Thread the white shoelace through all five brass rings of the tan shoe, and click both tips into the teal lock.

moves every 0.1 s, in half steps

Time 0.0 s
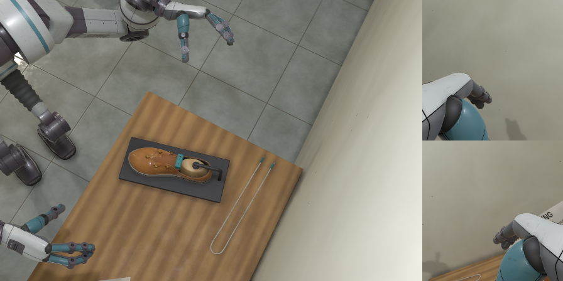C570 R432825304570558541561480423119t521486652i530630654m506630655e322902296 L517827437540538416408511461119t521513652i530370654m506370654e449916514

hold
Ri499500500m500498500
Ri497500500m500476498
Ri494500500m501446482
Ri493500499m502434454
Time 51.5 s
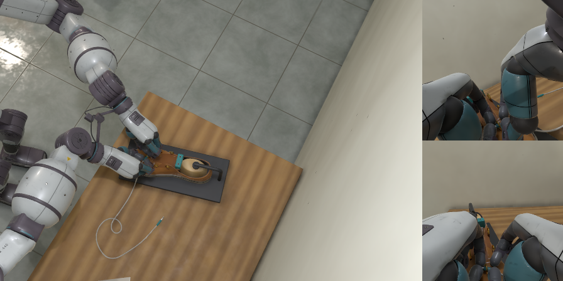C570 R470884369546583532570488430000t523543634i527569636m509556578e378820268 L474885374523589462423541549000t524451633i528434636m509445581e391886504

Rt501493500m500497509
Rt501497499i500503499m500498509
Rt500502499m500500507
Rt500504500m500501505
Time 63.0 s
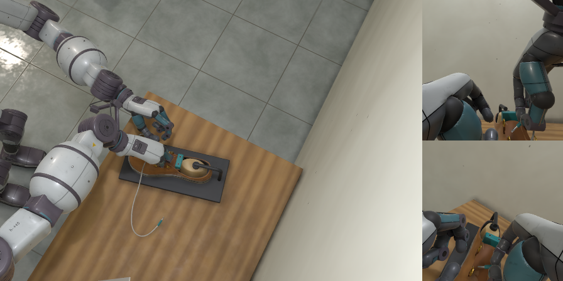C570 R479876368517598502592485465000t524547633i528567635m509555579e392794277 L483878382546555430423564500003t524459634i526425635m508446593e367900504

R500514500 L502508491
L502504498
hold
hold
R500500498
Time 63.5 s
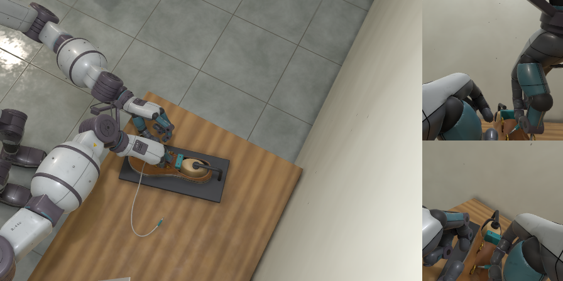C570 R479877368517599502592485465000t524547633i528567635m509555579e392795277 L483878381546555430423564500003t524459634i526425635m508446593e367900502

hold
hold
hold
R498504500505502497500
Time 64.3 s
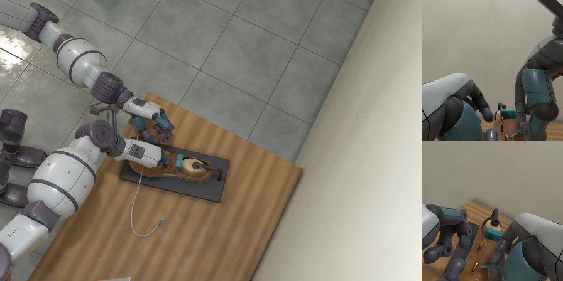C570 R478879368522597509591483462000t524547633i528567635m509555579e389799275 L483878381545555430422563500003t524459634i526425635m508446593e367900503

R504506509 L500502502503498504500
R504506511 L500502502503498505500
R504506509498502500500 L500504500503498505500
R502506508498502498500 L502500500503498505500
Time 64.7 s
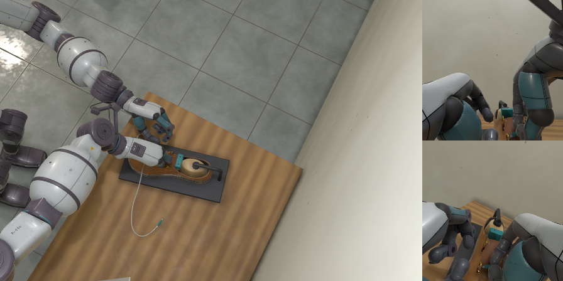C570 R479880370522597508591483462000t524547633i528567635m509555579e391800276 L483879381544558432420560500003t524459634i526425635m508446593e368899503

R502506508 L500504500503498505500
hold
hold
hold
L502502500495504505500
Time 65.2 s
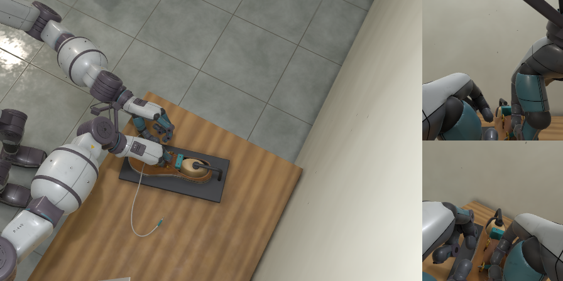C570 R479881371523597508591482462000t524547633i528567635m509555579e392801277 L483879382543560433419559500003t524459634i526425635m508446593e369899503

R500500500502498500500 L502504500488508513500
R500498500 L502506500479512518500
R500498500502496502500 L502506498474514522500
L501506496472516524500
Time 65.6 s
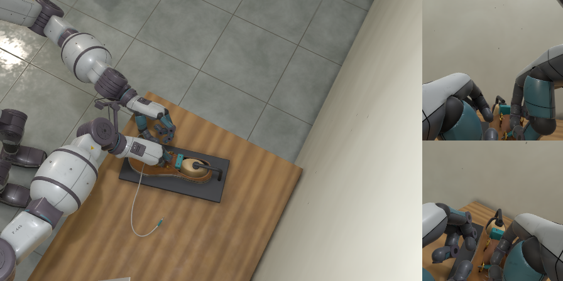C570 R479881371522597509591482463000t524547633i528567635m509555579e391800276 L483880381532555423413550499003t524459634i526425635m508446593e372896507

R500502502502498500500 L503508495472516526500e532466538
L504508497473516526500e534462540
R501504504 L504510497473514526500e534462538
L501510496473516526500e536460538
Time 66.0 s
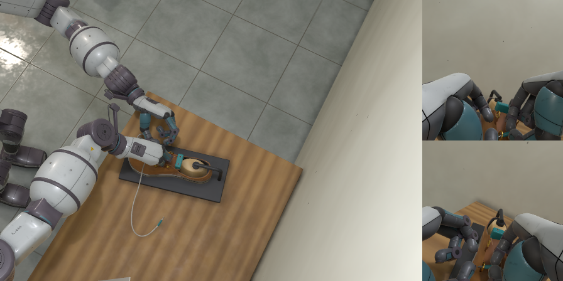C570 R479881371522597510591483463000t524547633i528567635m509555579e391801276 L483881379515543411406534501003t524459634i526425635m508446593e378889515

R501502504 L501510496472516524500e540456537
R502500502502500500500 L501508494474514523500
R502502502504500497500 L500510492478512521500
R500502502505500495500 L500512490479512518500
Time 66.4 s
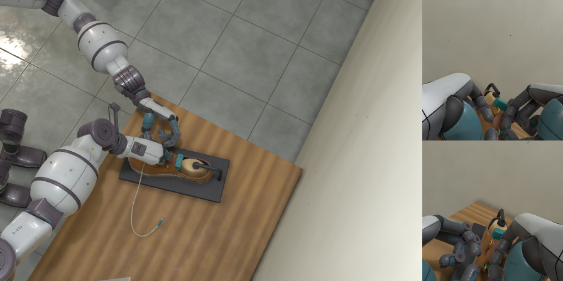C570 R480881372523597511591482463000t524547633i528567635m509555579e391801276 L482882378500528404402518505003t524459634i526425635m508446593e386881520

R498502502507500493500 L500514488481512516500
R500502500507500493500 L500512488485510515500
R500502500507500495500 L500508490490506512500
L501504496495504507500
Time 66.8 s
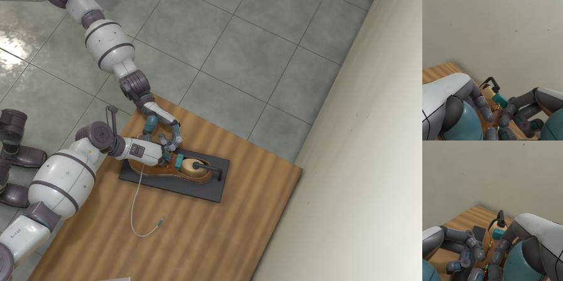C570 R480882372527595515591480462000t524547633i528567635m509555579e389804275 L482884376492516402401509509003t524459633i526425635m508446593e394873523

hold
hold
hold
hold
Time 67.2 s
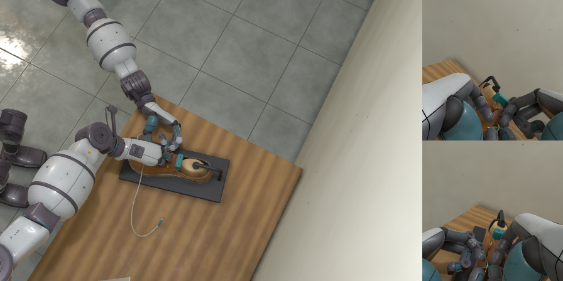C570 R480882373527595516591480462000t524547633i528567635m509555579e389804274 L482884375491515402401508510003t524458633i526425635m508446593e396871524

L500500498511496496500
L498498498525494491500
L498498498535492489500
L500498500538492488500
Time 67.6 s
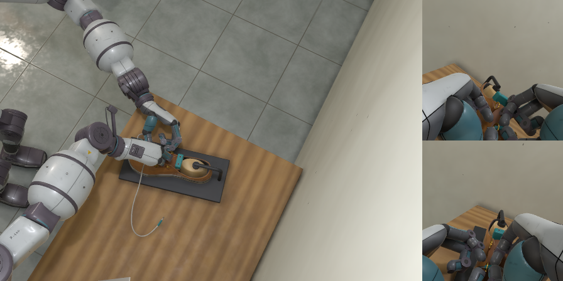C570 R480882373527595516591480462000t524547633i528567635m509555579e388804274 L482885376495529404401511509002t524458633i526425635m508446593e391877521

L500500500537492491500
L500502500533492491500t500501501
L500500498521494494500
hold
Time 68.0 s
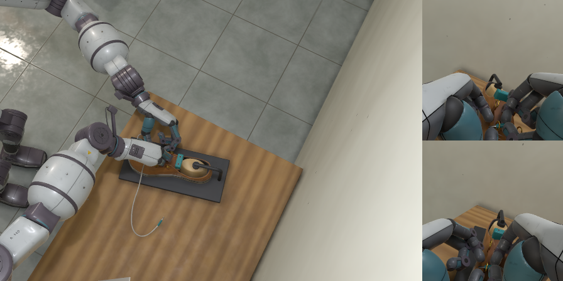C570 R480882372527595516590480462000t524548633i528567635m509555579e388804274 L482886376501549413401515507003t524459634i526425635m508446593e389881518

hold
hold
L500500502
Lt500498499i500502500
Lt500495499i501505500
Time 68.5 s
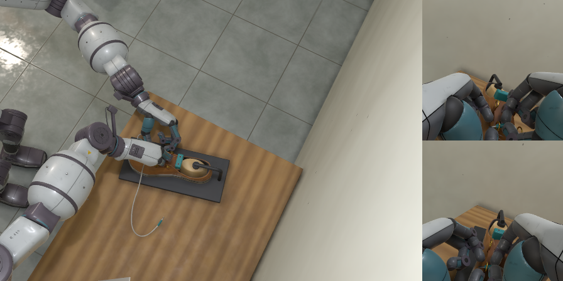C570 R480882373527595516591480462000t524548633i528567635m509555579e389804274 L482885376502549413401516507003t524459634i527425635m508446593e389881518

Lt500499500
Li500505500
Li500505500
L502500500i500505500
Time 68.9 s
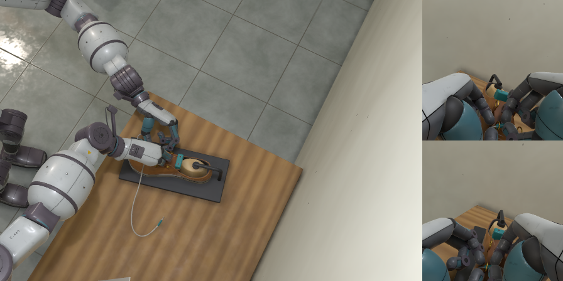C570 R480882373527595516590480462000t524548633i528567635m509555579e388804274 L482885376502549413401516507000t524458634i527431636m508446593e389881518

Lt500498499i500501499
Lt501496498i501501498m500500498
Lm500500497
Lt501495498i500503499m500500496
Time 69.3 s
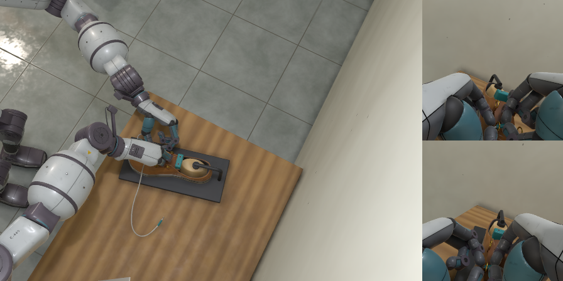C570 R480882373527595516590480462000t524548633i528567635m509555579e388804274 L482885376502549413401516507000t524455632i528433634m508446591e389881518

Lt500496499m500500496
Lt499500501i499499502m500500503
Lt500501501
Lt500498499i500502499m500500503
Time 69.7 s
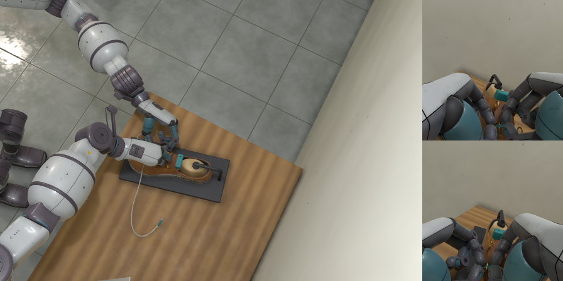C570 R480882373527595516591480462000t524548633i528567635m509555579e389804274 L482885376502549413401516507000t524454632i528434635m508446591e389881518

Lt501494498i501506497m500500496
Rt501507496m500501500 Lt501497499i501503498
Rt501502498i500499498m500500505 Lm500500496
Rt500496500i499505500m500498510 Li500503499m500500496
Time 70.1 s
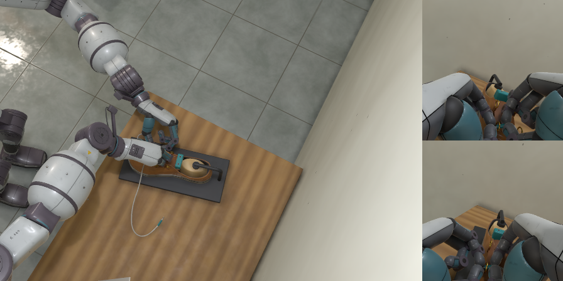C570 R480882373527595516590480462000t524547633i528568635m509555581e388804274 L482885376502549413401516507000t524453632i528435634m509446587e389881518

Rt500494500i499507500m500500509 Lt500497499i500503499m500500496
Rt500494501i499507501 Lm500500496
Rm500500503 Lt501496498i501503498m500500496
Rt500499500i500501500m500500503 Li501504498m500500496
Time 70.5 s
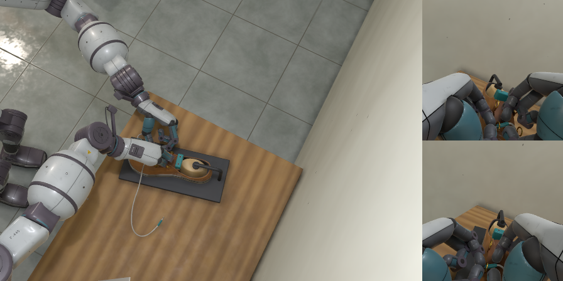C570 R480882373528595516590480462004t524541633i526576635m509554589e389804274 L482885376502549413401516507000t524452632i528435635m509446582e389881518

Rm499501504 Lt501495498m500499497
R500500498m499501504 L502500500502502500500
R501498494m499501504 L502502502508504500500m500499499e523476514
R500494488m500501503 L505502507516506499500
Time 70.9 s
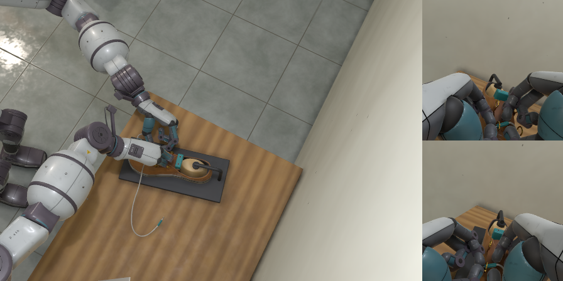C570 R480881372528595516590480462004t524541633i527575635m508554594e388804274 L482886376501551414402515508000t525452633i528435635m509445579e391879519

R497486482e487484486 L508502511524506495500t500495498i500505498
R491478477m500500499e482478481 L509504516527504493500t500494497i501506497
R490474469e475478476 L508504519529502492500t500492496
R491480467e473484475 L508504519525500493500t501491496i502507496
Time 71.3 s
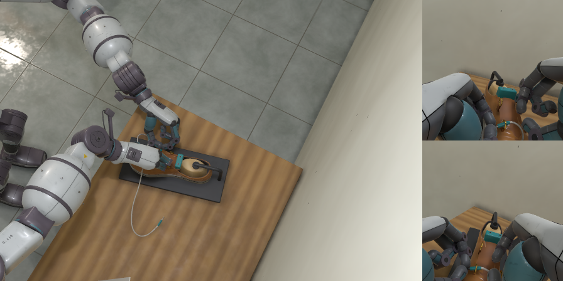C570 R478878368528595516590480462004t524541633i527575635m508555594e385801270 L484887380501565424403518514000t524452633i528436635m509445579e397872522

R496484470 L507500513519500494500
R498496478 L502504510512500498500
R500498490 Li500508495
hold
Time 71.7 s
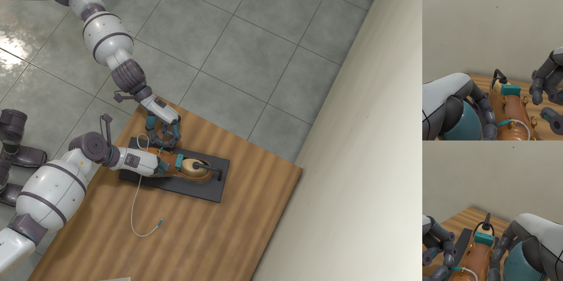C570 R478876363527595516591480462004t524541633i527575635m508554594e381800267 L485888382503572430403519515000t524452633i529435635m509445579e398870522

R500500500
hold
hold
R500496502502498500500 L501500506504500501500
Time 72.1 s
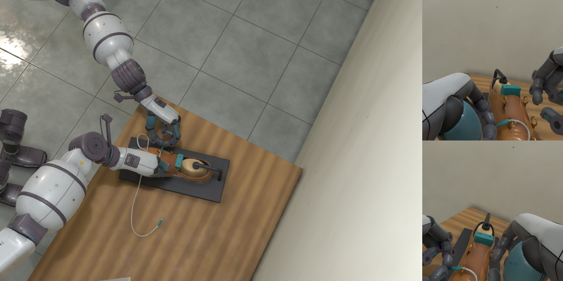C570 R478876363527595516591480462004t524541633i527575635m508554594e381800267 L485888382503572430403519516000t523452633i528435635m509445579e399870522

R501492506504498499500 L503500514508500500500
R504486507506496499500 L506496521512500500500
R502486510506496499500 L505496526516500501500
R504484511506494499500 L506488531518498498500
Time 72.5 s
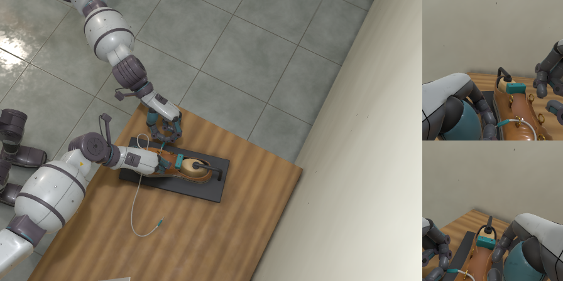C570 R478873365527594520591481464004t524541633i527575635m508554594e380799267 L486887387503578437403517517000t523452633i528435635m509445579e400866524

R502484512508494498500 L505480534519496492500
R504482511508496498500 L498470519517492484500
R502482512508496498500 L492462500516488476500e502508487
R502484512507494496500 L487460486517484472500
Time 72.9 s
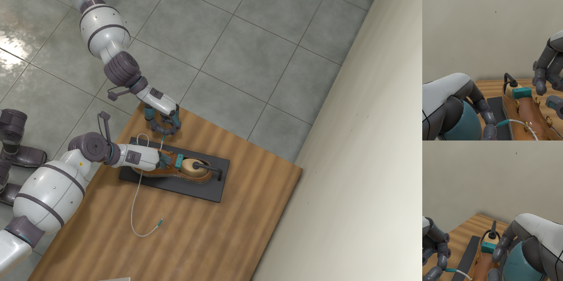C570 R479870368528593526592482466004t524541633i527575635m508554594e379799266 L486881390516583447405527513000t523452633i528435635m509445579e401865525

R502484510507494496500e495492497 L487460484516484468500
R502486510508496498500 L486460482516484468500
R504484511508496498500 L486460482516484468500
R505488513506496499500 L488462482513484473500
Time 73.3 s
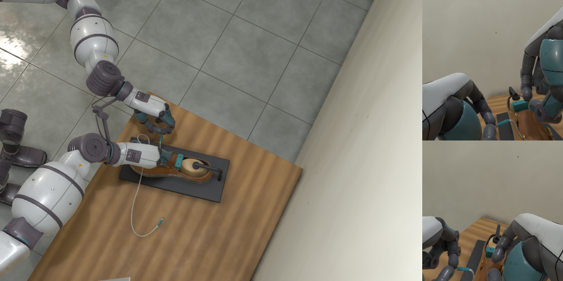C570 R479867370528591531593482469004t524541633i527575635m508554594e378798265 L484873388539583459411545507000t523452633i528435635m509445579e401870519

R505490517504496499500 L490468482510488480500
R504492520 L495476483506492489500
R504496522 L497484486e511500484
R503500514 L498492492502500498500
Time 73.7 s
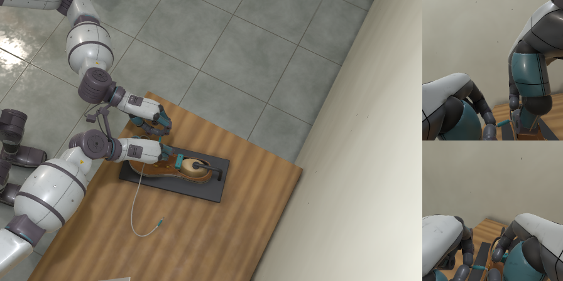C570 R480866374528590533594482470004t524541633i527575635m508554594e380798266 L483868385546581464414551505000t523452633i528435635m509445579e403873512

hold
hold
hold
hold
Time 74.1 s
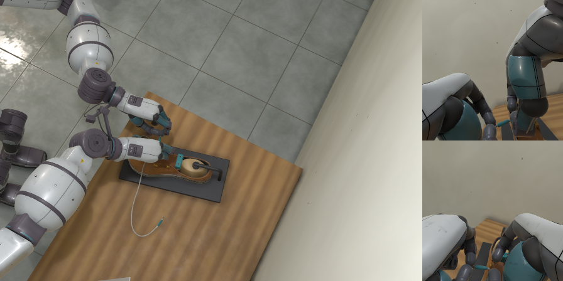C570 R480866374528590533594482470004t524541633i527575635m508554594e381798267 L483868385547581464415552506000t523452633i528435635m509445579e403872512

hold
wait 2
R501502504502498500500 L498500500502502500500
R504504507504498499500 L498498502504504499500
R504506511506496499500 L498498502504504499500
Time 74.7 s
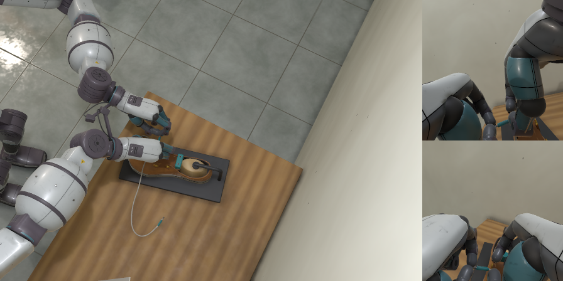C570 R481866375528590535594483470004t524541633i527575635m508554594e381799267 L483868385546581465415552508000t523452633i528435635m509445579e403871513

R505506513508494498500 L501498504
R505508513 L500500502
R502506512504498499500
R502504512
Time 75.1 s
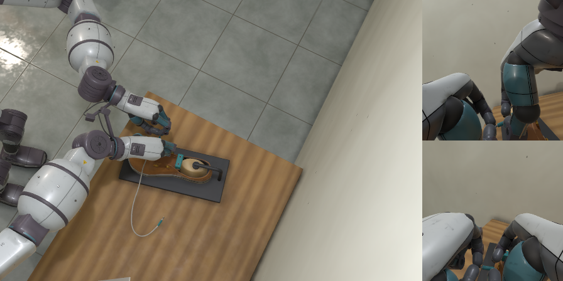C570 R481867378527588538595483472004t524541633i527575635m508554594e381801267 L483868385546581465415552509000t523452633i528435635m509445579e404871514

R502504508502500500500 Lt503492495
hold
hold
hold
Rt500503500i500497500
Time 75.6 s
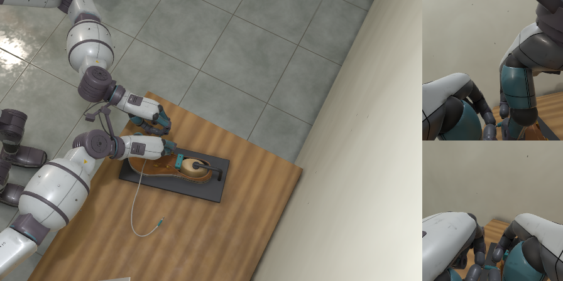C570 R481868379527588539595483472003t524541633i527575635m508554594e382802268 L483868385546581465415552509000t524452633i528436635m509445579e404871514

Rt500505500i500496500
Ri500496500
Rt500504500i500495500
Rt500498500i500495500
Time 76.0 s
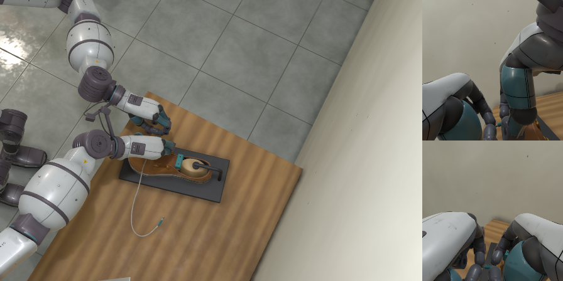C570 R481868379527588539595483472000t524546633i527570635m508554593e382802268 L483868385546581465415552509000t524452633i528436635m509445579e404871514

Ri500495500
Rt501500500i500500499
Rt501505498i501497498m501500498
Rt501509497i501495497m501499496
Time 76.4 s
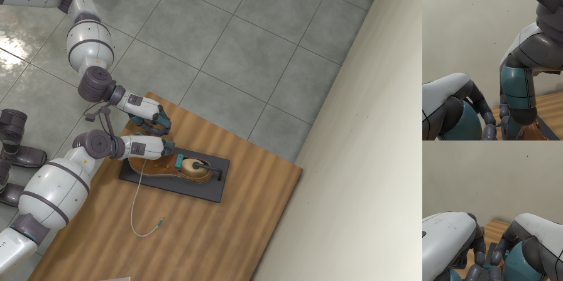C570 R481868379527588539595483472000t524546633i528567634m509554592e382802268 L483868385546581465415552509000t524452633i528436635m509445579e404871514

Rt501510496i501493497
Rt501507497i501495497m500500496 Lt502496498i501504498
Rt501508497i501494497m500500496 Lt500501500i500501500
Rm500500496 Li500499500
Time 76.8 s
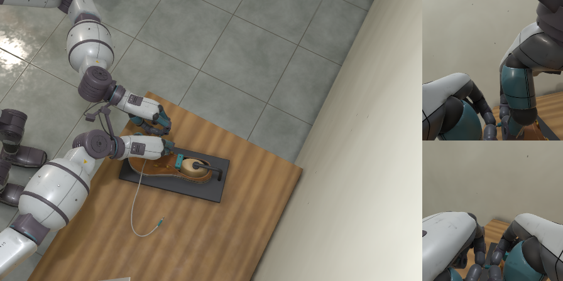C570 R481868379527588539595483472000t524547633i528567635m509554587e381802268 L483868385546581465415552509000t524453633i528435636m509445579e404871514

Ri501493496m500500496 Lt500501500
Rt501508496m500500496 Lt500501500i500499500
Ri502492496m500500496 Lt500502500i500499500
Rm500500496 Lt500505500i499495500m500500501
